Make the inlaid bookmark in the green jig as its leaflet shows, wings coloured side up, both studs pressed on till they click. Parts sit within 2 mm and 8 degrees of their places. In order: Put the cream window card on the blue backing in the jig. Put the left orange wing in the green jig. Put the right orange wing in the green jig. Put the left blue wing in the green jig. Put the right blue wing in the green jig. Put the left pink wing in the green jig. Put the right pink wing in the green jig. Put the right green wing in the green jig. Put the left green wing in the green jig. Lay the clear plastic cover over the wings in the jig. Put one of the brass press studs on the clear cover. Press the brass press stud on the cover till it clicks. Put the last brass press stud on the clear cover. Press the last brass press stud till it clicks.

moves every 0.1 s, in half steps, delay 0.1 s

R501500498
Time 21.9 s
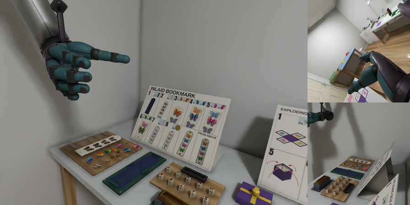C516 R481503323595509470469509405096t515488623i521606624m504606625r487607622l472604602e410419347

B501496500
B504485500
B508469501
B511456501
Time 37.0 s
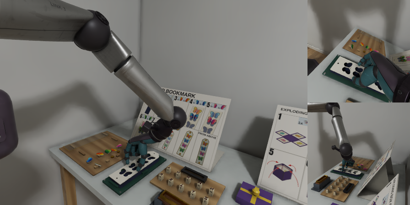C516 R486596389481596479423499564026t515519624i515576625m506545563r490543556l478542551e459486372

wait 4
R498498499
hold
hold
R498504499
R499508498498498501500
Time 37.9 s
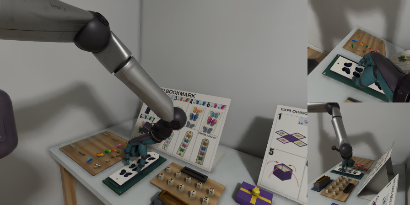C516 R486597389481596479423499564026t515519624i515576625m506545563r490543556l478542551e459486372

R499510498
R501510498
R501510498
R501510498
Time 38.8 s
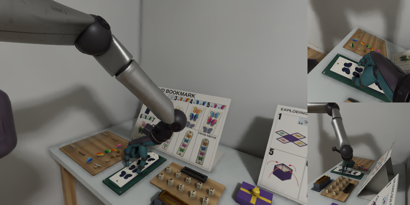C516 R485598389480595478423498564026t516518624i515575625m506545563r490543556l478542551e460488371

R499504496
R499500496
R502498494
hold
R502500494
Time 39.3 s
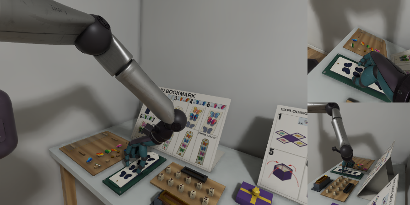C516 R486598389480595478423499564026t515519624i515575625m506545563r490543556l478542551e459488371

R499504496500502500500
R499506498
R499508498
hold
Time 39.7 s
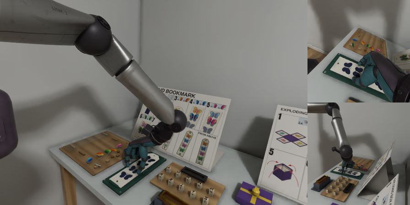C516 R486599389480595478423499564026t515519624i515575625m506545563r490543556l478542551e460488371

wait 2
R498502499
R498496499
R498494499
hold
R498498499
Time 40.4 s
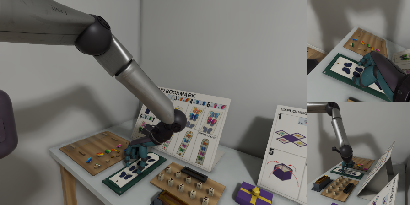C516 R486599389480595477423499564026t515519624i515575625m506545563r490543556l478542551e459488371

R501502498
R501506498
R501508498
hold
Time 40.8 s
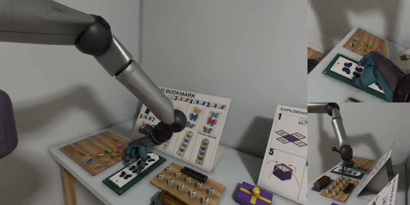C516 R486599389480595478423499564026t515519624i515576625m506545563r490543556l478542551e460488371

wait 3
R499500498t500508499m500500499
Rt500505499i501494499m500500502r500499502l500499501
Rt500501500i501499500m500499507r500499504l501498505
Rt499497500i500502500m500500508r500497507
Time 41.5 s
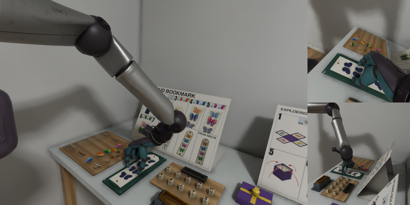C516 R486599389480595478423499564026t516519624i515575625m506544566r490542558l478541553e460489371

Rm500500506r500498507
Rt500496500i500503500m500500505r500499505l500500502
Rt499496500i500501500r500500502l500500502
R501494498r500500502
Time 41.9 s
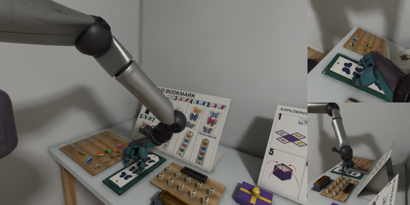C516 R486599389480595478423499564028t515517624i515578625m506544573r490540565l478540556e460489371

R501486498t499497500l500500502
R501478498t499497500
R499474498t500500501
R499478498t500501500l501499501
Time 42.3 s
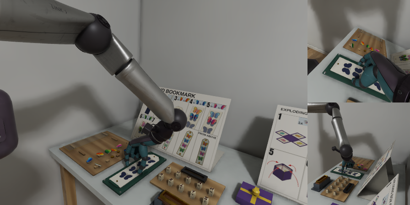C516 R486597389480595478423499564032t515514624i515578625m506544574r490540566l478540559e459488371

hold
hold
hold
hold
R496498505501498498500t500506500i500495500
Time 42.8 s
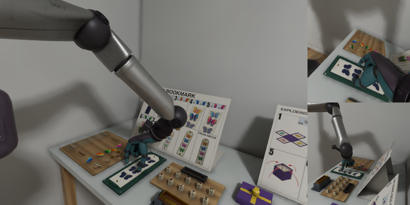C516 R485595389480595478423499564030t515515624i515578625m506544574r490540566l479539559e459485372

R489496515502498494500t500502500i500499500
R471492539502498486500t501506500i501495500m500500499r500501498l500500499
R454492561504498480500t500504500i500496500m500500501r500501500l500500501
R436494585506498473500l500500501
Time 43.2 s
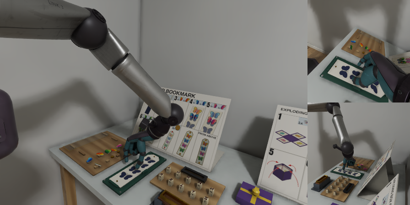C516 R483595392484596478423502564024t515520624i516574625m506544574r490540565l479539559e456484373

R426496599508498467500t500504500i500496500m500500501r500500501l500500501
R419496607509498465500t500504500i500496500
R418496609509498465500t500504500i500496500
R426500599508498467500t500501500i500499500
